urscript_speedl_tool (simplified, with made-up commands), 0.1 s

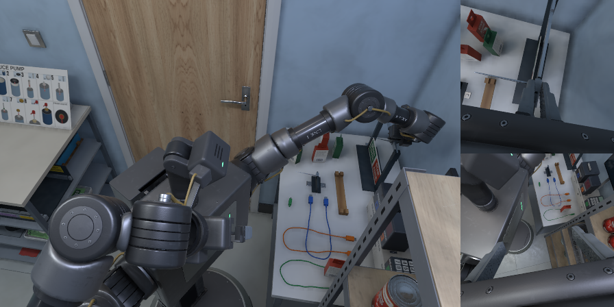R -28 528 292, 28 83 48, 96 -23 -17, 110. L 650 910 902, 8 86 50, 99 0 -16, 10. Base. Camera 1160, 0 74 67, 100 0 0

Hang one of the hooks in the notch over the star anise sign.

right: speedl(in_tool([0.000, 0.000, 0.000, 0.00, 0.00, 0.00]), a=5)
right: rq_move(0)
left: speedl(in_tool([0.002, 0.000, -0.005, 0.00, 0.00, 0.00]), a=5)
left: rq_move(201)
set_base([0.000, 0.000, 0.00])
